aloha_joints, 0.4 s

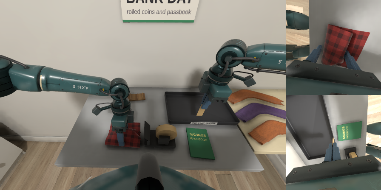R joints 109 51 -111 110 -81 81 -34, 432 -223 917, 0 0 -100, -100 0 0, 1. L joints 91 29 -110 107 -80 75 -18, 354 92 809, -26 0 -97, 97 -2 -26, 72. Torso joints 335. Base. Camera 112 3 1268, 72 3 -69, 4 -100 0
[1.587, 0.514, -1.917, 1.861, -1.388, 1.306, -0.308, 0.66, 1.898, 0.887, -1.932, 1.917, -1.411, 1.412, -0.591, 0.01, 0.335, 0.000, 0.000, 0.000]

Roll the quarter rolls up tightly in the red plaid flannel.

[1.621, 0.534, -1.984, 2.049, -1.698, 1.207, -0.057, 0.72, 1.897, 0.887, -1.932, 1.916, -1.411, 1.412, -0.592, 0.00, 0.335, 0.000, 0.000, 0.000]
